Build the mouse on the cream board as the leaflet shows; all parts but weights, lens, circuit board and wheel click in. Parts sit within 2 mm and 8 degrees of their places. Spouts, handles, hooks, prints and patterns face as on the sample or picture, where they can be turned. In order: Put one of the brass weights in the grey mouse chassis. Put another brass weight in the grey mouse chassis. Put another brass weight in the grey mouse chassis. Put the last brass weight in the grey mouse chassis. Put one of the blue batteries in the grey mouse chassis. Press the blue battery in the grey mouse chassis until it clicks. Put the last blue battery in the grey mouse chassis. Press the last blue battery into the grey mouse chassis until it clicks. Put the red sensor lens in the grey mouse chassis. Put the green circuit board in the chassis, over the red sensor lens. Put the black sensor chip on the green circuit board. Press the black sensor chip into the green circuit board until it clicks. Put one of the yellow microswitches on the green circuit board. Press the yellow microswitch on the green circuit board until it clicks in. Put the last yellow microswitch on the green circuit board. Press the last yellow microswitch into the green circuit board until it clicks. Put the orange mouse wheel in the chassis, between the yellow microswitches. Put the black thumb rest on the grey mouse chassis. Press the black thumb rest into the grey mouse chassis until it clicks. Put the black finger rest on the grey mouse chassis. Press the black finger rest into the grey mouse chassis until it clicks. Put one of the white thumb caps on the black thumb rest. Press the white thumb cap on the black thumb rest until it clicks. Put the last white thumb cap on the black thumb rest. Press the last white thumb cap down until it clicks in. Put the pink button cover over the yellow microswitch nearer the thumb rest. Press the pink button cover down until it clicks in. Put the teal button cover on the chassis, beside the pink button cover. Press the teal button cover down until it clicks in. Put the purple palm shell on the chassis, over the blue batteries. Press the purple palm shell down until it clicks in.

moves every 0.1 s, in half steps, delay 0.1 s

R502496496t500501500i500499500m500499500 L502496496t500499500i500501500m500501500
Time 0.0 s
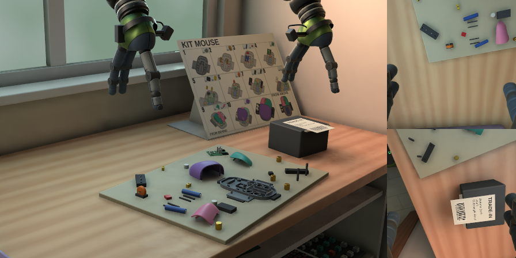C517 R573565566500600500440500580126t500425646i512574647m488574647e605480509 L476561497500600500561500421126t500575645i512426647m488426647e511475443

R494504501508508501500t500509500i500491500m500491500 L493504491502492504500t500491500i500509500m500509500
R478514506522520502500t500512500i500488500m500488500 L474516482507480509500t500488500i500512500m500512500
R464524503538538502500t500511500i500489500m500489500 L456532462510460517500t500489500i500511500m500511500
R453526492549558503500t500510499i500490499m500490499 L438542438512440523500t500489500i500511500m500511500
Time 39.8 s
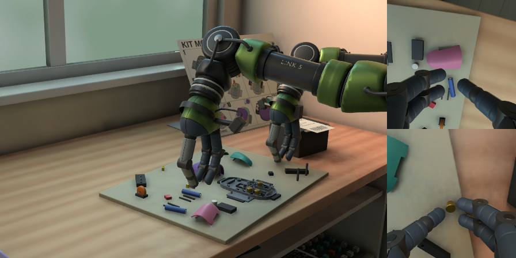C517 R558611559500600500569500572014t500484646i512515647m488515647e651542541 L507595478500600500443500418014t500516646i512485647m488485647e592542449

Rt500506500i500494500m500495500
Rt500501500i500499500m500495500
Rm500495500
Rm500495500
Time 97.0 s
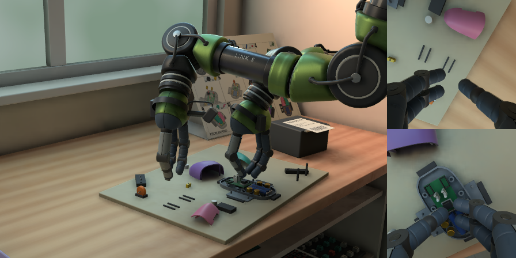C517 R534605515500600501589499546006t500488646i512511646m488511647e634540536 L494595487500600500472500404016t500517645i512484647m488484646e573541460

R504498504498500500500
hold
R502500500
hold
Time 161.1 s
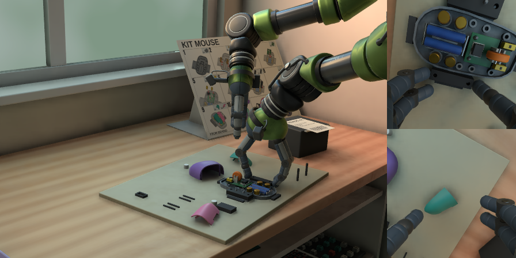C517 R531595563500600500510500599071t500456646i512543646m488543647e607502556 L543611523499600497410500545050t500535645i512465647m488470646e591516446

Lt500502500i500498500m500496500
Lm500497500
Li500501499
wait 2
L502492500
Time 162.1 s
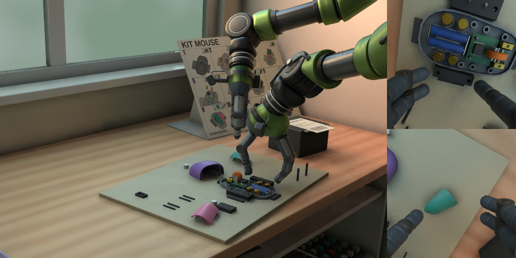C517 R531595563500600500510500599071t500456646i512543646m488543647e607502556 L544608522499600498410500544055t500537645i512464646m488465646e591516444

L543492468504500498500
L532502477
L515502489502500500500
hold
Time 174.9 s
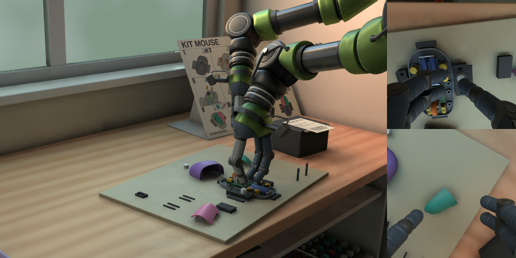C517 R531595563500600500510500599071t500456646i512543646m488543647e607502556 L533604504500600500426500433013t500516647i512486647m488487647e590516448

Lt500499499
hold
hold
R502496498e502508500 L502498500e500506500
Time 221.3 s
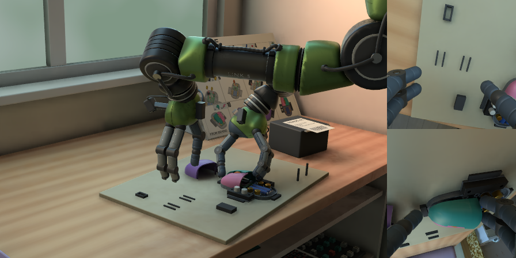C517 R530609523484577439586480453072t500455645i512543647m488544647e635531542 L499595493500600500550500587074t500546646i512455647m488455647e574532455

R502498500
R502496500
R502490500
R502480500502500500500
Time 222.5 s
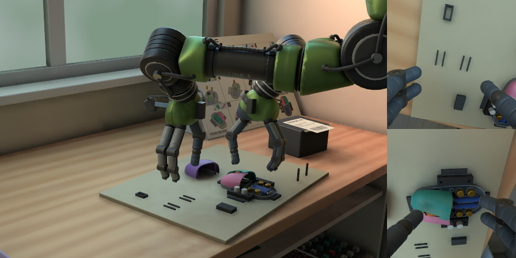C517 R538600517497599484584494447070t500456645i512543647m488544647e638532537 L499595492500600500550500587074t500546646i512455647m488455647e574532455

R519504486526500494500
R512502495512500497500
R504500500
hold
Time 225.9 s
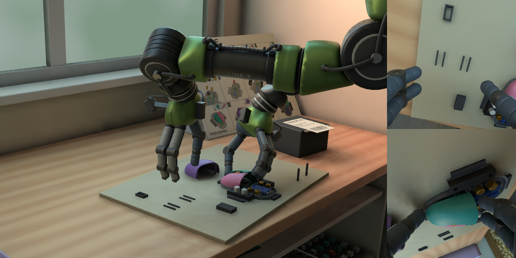C517 R532608522477580444569473433066t500459646i512540647m488544647e639532540 L499595493500600500550500587074t500546646i512455647m488455647e574532455

Ri500496500
Ri500496500
Ri500496500
hold
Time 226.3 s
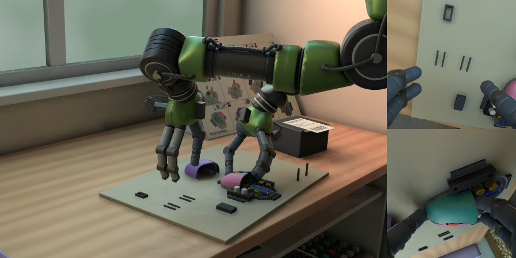C517 R532608522477580444569473433063t500460646i512537647m488544647e639532540 L499595493500600500550500587074t500546646i512455647m488455647e574532455

Ri500496500
Rt500501499
hold
Ri500496499
R500498500498500498500
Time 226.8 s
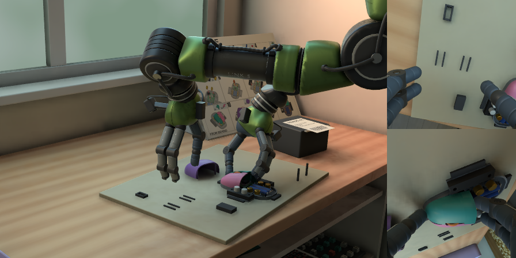C517 R532608522477580444569473433062t500461645i512535647m488544647e639532540 L499595493500600500550500587074t500546646i512455647m488455647e574532455

R500496502493500495500t500502500
R500494502489500491500i500496499
R500492504487500489500
R498492504485500489500t500502501i500497500
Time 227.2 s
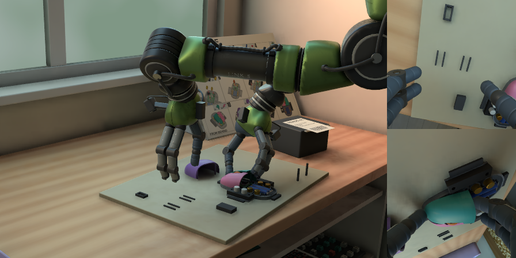C517 R532608522480578441568468434061t500460645i512533646m488544647e638532540 L499595493500600500550500587074t500546646i512455647m488455647e574532455

R500494504489500491500
hold
hold
R502498500
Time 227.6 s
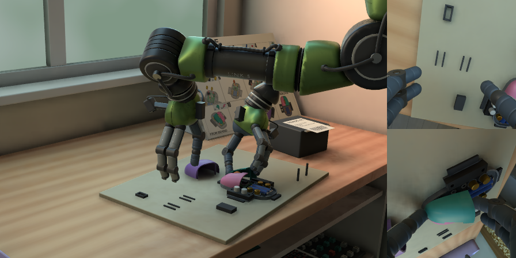C517 R531607523484575436566461436061t500461646i512533647m488544647e635531541 L499595493500600500550500587074t500546646i512455647m488455647e574532455

hold
hold
R500498500500494500500
R498498500500490500500
R498498502500486500500
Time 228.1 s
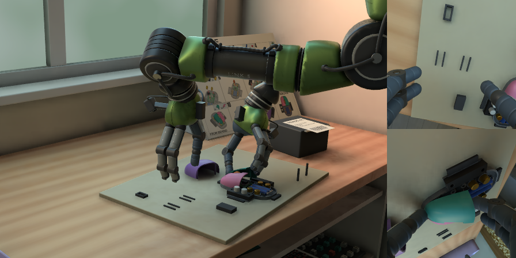C517 R531607523484576436567461437060t500461646i512533647m488544647e634531541 L499595493500600500550500587074t500546646i512455647m488455647e574532455

R498498502500486500500
R498498502500484500500t500499499i500499500
R498498500500484500500
R498500500502484498500
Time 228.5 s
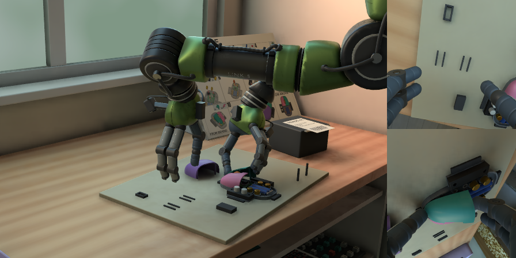C517 R531606523490576435572461443060t500461646i512533647m488544647e631530542 L499595493500600500550500587074t500546646i512455647m488455647e574532455

R500500502500486498500
R500498502500490500500t500502500
Rt500502500
Rt500503500
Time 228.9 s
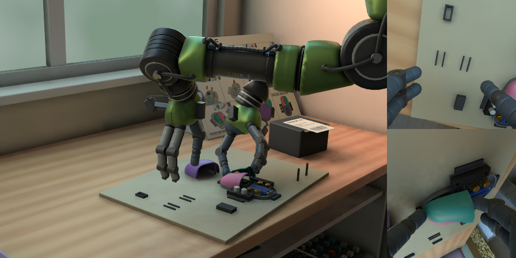C517 R530606523496576435576460449061t500460645i512533647m488544647e628529543 L499595493500600500550500587074t500546646i512455647m488455647e574532455

hold
hold
R502500500496502504500t500501501
R502500500493504509500
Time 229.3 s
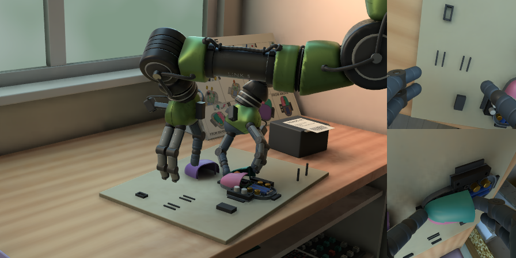C517 R530606523496576435577460450060t500462645i512533647m488544647e628529543 L499595493500600500550500587074t500546646i512455647m488455647e574532455

R504502500495504511500
R504502498501502512500t500499500i500499499
R504502498505500512500
R506502495507500509500t500499499
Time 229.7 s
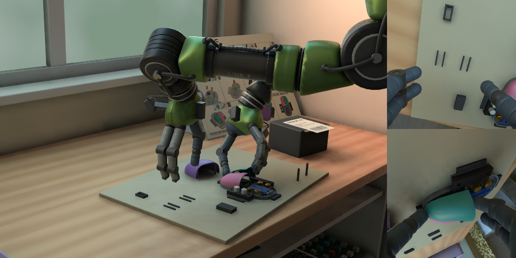C517 R530607523491574433578464449060t500462646i512534647m488544647e630530542 L499595493500600500550500587074t500546646i512455647m488455647e574532455

R504502498t500499499i500498500
R502500498502500504500
Ri500499501
hold
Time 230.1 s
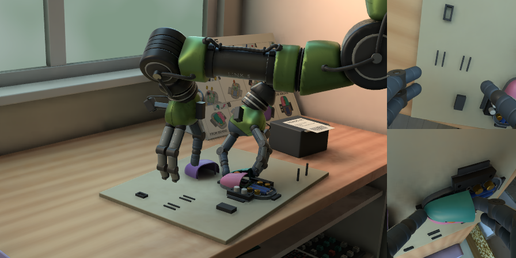C517 R531607523488575435580468448060t500461645i512532646m488544647e633531542 L499595492500600500550500587074t500546646i512455647m488455647e574532455

Rt500501500i500501500
hold
Ri500503500
Ri500503500
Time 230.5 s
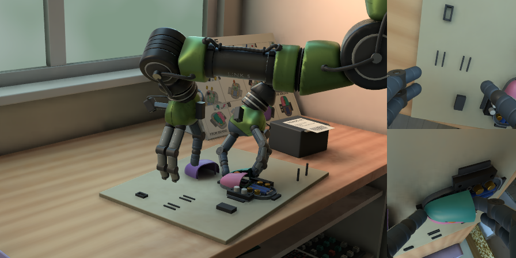C517 R531607523488575436580469448060t500461645i512533647m488544647e633531542 L499595493500600500550500587074t500546646i512455647m488455647e574532455

Ri500503500
Ri500503500
Ri500503500
hold
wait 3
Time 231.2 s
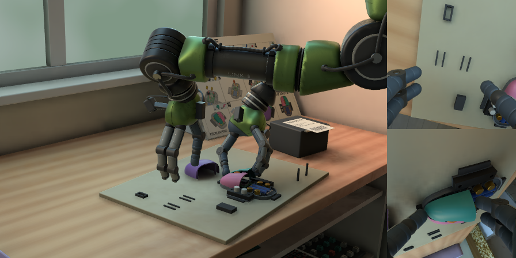C517 R531607523488575436580469448062t500461645i512537647m488544647e633531542 L499595493500600500550500587074t500546646i512455647m488455647e574532455

hold
R502498502500496500500
R502498504498492500500
R502498504498488500500
R502498504496488500500
R502498504496488498500
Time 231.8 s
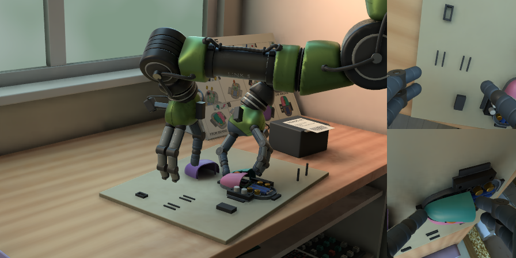C517 R531607523490575435582468452062t500461645i512537647m488544647e632530542 L499595493500600500550500587074t500546646i512455647m488455647e574532455

R502498504496488498500
hold
hold
hold
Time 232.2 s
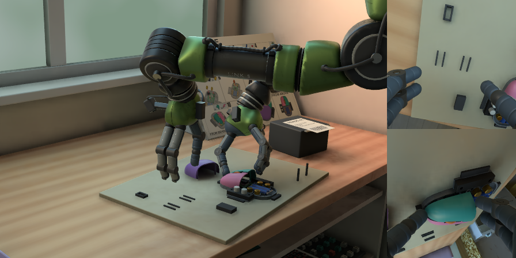C517 R531607524495574432585467458062t500461645i512538647m488544647e629530543 L499595493500600500550500587074t500546646i512455647m488455647e574532455

hold
R502500498502502504500
R504502498503504508500
R504502498505504510500
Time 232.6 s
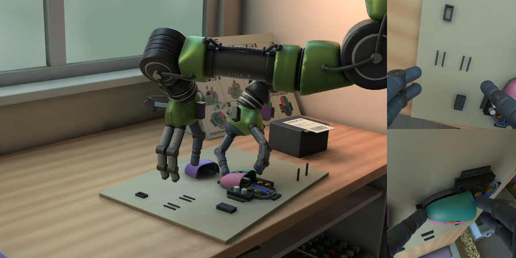C517 R531607523495574433585468458062t500461645i512538647m488544647e629530543 L499595493500600500550500587074t500546646i512455647m488455647e574532455

R504502498503504510500
R502502498503504508500
hold
R502500500
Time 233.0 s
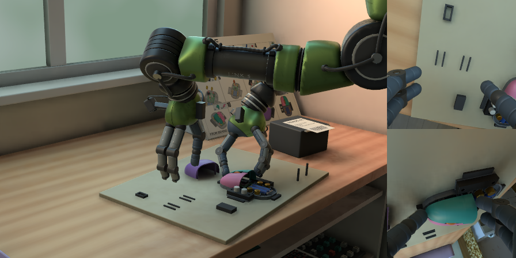C517 R531608523489575435585473455063t500461645i512538647m488544647e632531542 L499595493500600500550500587074t500546646i512455647m488455647e574532455

hold
Ri500499500
Ri500497500
Rt500500501i500496500
Rt500501501
Ri500496500
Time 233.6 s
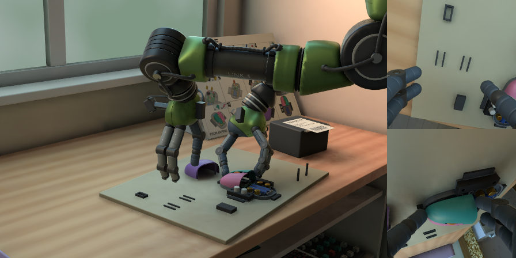C517 R531608523488575435585474455062t500461645i512537647m488544647e633531542 L499595493500600500550500587074t500546646i512455647m488455647e574532455

hold
hold
Rt500501499
Rt500500499
hold
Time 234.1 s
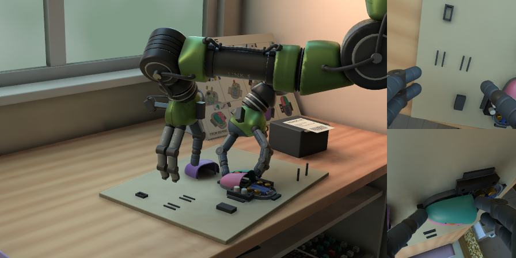C517 R531608523488575435585474455062t500461646i512536647m488544647e633531542 L499595493500600500550500587074t500546646i512455647m488455647e574532455

hold
R500500500496498500500
R500500502494496503500
R500500502492494505500t500501501
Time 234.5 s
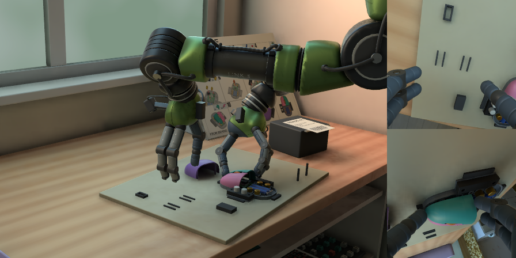C517 R531608523489574434586473456062t500461645i512536647m488544647e633531542 L499595493500600500550500587074t500546646i512455647m488455647e574532455

R500500502492494505500
R500500502490494505500t500501501
R498500502490494505500
R500500502
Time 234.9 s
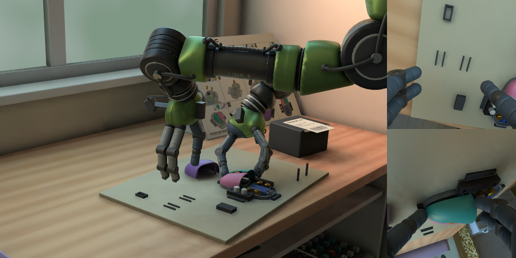C517 R531608524489570430588474460061t500462646i512536647m488544647e631530543 L499595493500600500550500587074t500546646i512455647m488455647e574532455

hold
Rt500499499
hold
hold
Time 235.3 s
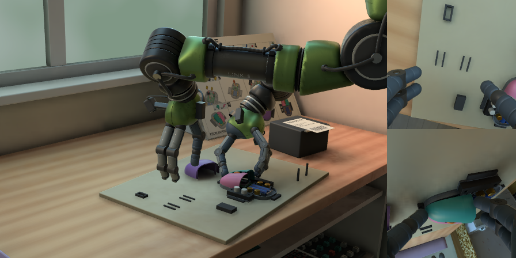C517 R531608524490569428589474462061t500462646i512536647m488544647e630530544 L499595493500600500550500587074t500546646i512455647m488455647e574532455

R502498500502500502500t500499499
R502498498505500506500t500499500
R504500498505500508500t500500501
R504500498505500508500
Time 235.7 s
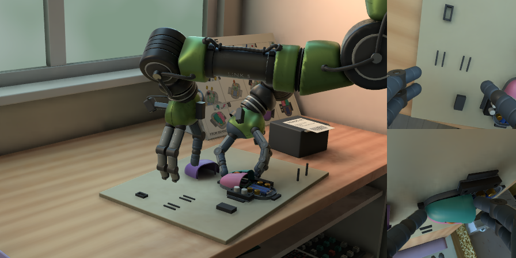C517 R531608524488570429589476461062t500460645i512535647m488544647e631530544 L499595493500600500550500587074t500546646i512455647m488455647e574532455

hold
R502498500t500501500
hold
hold
Rt500497500i500504500
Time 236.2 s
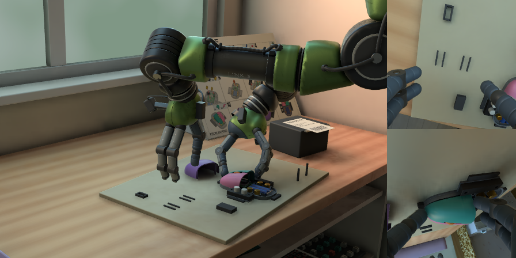C517 R531608523487571431590479461061t500461646i512535647m488544647e633531543 L499595493500600500550500587074t500546646i512455647m488455647e574532455

Rt500496500
hold
Ri500504500
Ri500504500
Rt500501500
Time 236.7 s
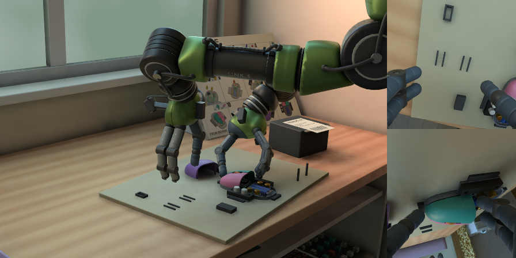C517 R531608523487571430590479461068t500457646i512540647m488544647e633531543 L499595493500600500550500587074t500546646i512455647m488455647e574532455

Ri500503500
Ri500503500
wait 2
R502490498516500498500
R500480496532498495500
R499470492549498491500
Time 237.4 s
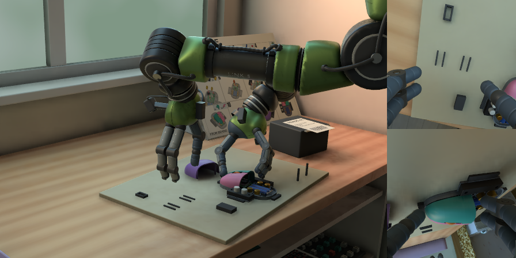C517 R531608524487572432590479461069t500458646i512544647m488544647e633531543 L499595493500600500550500587074t500546646i512455647m488455647e574532455

R501466490557500489500
R507468487561500488500
R515472485563500488500
R526478477561500488500
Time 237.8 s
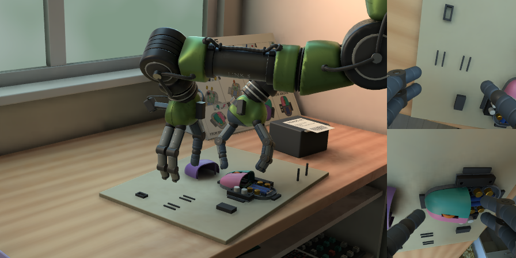C517 R531603522492590458589487456069t500458646i512544647m488544647e635531540 L499595492500600500550500587074t500546646i512455647m488455647e574532455

R537484470559502488500
R543494468547502492500
R541500470534500495500
R530502479518500496500
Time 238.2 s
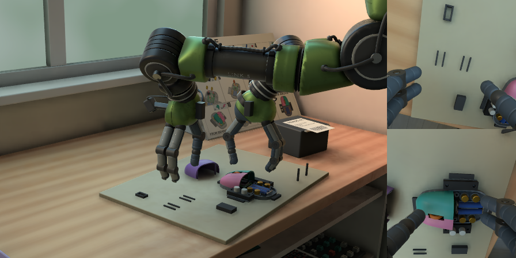C517 R537601518498600492588497453069t500458646i512544647m488544647e636531535 L499595492500600500550500587074t500546646i512455647m488455647e574532455

hold
hold
R502500502
hold
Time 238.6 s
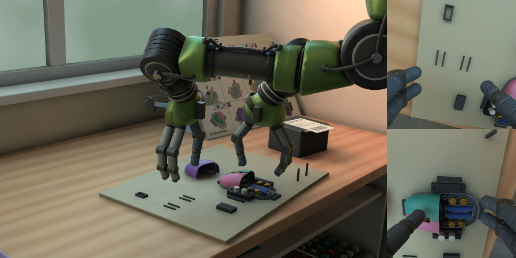C517 R540601516500600500588500452069t500458646i512544647m488544647e637531534 L499595492500600500550500587074t500546646i512455647m488455647e574532455

R502500500t500502500i500496500m500496500
R504506500t500504500i500497500m500497500
R504514500t500513498i500490499m500490499
R504520500502500500500t500503500i500498500m500498500
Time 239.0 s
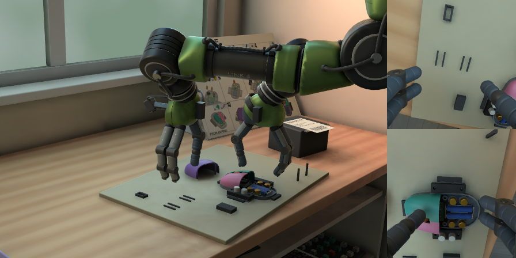C517 R540602516500600499588500453065t500460646i512542647m488542647e637531534 L499595492500600500550500587074t500546646i512455647m488455647e574532455

R504520500t500497500i500499500m500499500
R504520500
R506526501t500491501
R506530501t500494501
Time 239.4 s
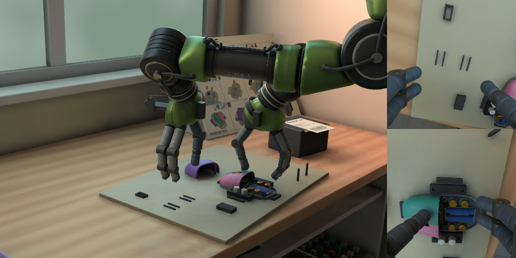C517 R540604516499600501588501452058t500463645i512539647m488539646e636531534 L500595492500600500550500587074t500546646i512455647m488455647e574532455

R508534501t500494501
R508534501
R508530501t500493502
R506516501t500492503
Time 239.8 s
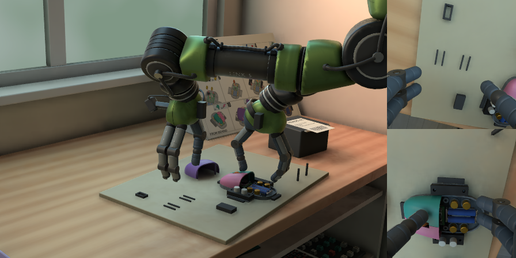C517 R540605516496600501588504452059t500462644i512539647m488539646e637531534 L500595493500600500550500587074t500546646i512455647m488455647e574532455

R506502501
R504488502t500492503 L498500500
R502478502
R500478500t500498501
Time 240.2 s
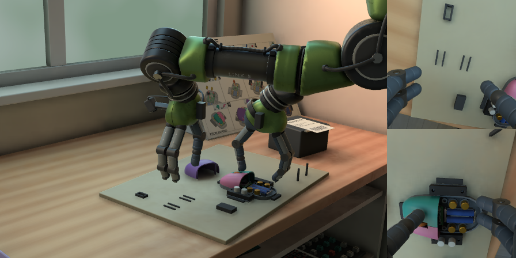C517 R541604516498600501588502452066t500456646i512539647m488539646e637532534 L499595492500600500550500587074t500546646i512455647m488455647e574532455

R502484500498500498500t500504499
Rt500506498
R504496500
hold
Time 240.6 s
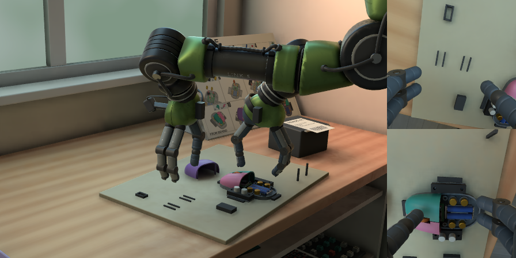C517 R540601516500600500588500452065t500457646i512539647m488539646e637532534 L499595492500600500550500587074t500546646i512455647m488455647e574532455

R504496502t500501500 L502496504
R512482517 L506478524500502500500
R523466536 L514460547500508500500
R538464561 L522460580500528502500
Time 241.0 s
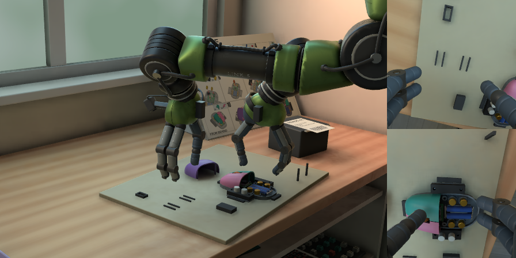C517 R541601517500600500588500453062t500460645i512539647m488539646e638532535 L499594493500600500550500587074t500546646i512455647m488455647e574532455

R550470580 L530472604502550502500
R559484593 L531486620502568502500
R559492597 L531494620502574502500
R560498599 L528506608502566502500
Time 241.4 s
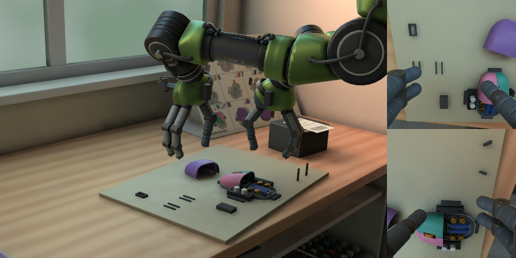C517 R548595529500600499588500453062t500460646i512539647m488539646e648533539 L503589510499600501570500572074t500546646i512455647m488455647e570531460

R557500593 L525518594502550502500
R552500579 L521536576502530500500
R540498561 L518548565
R523498536 L515552553502506500500
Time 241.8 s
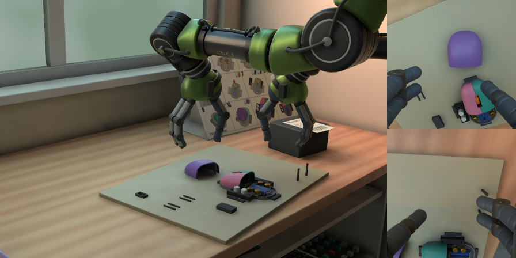C517 R558595546500600499588500453062t500460646i512539647m488539646e659533540 L507592527498600501589501545074t500546646i512455647m488455647e563528469

L512546545
L509530527
L505514514
hold
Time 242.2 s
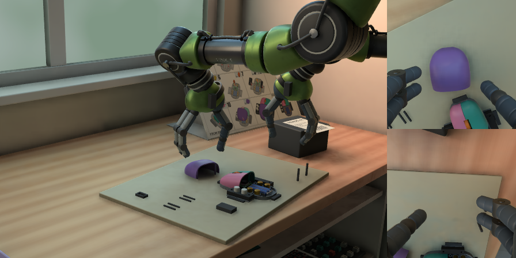C517 R560595550500600500588500453062t500460646i512539647m488539646e662533540 L509600536499600502591500542074t500546646i512455647m488455647e560526474

hold
L502498498
hold
hold
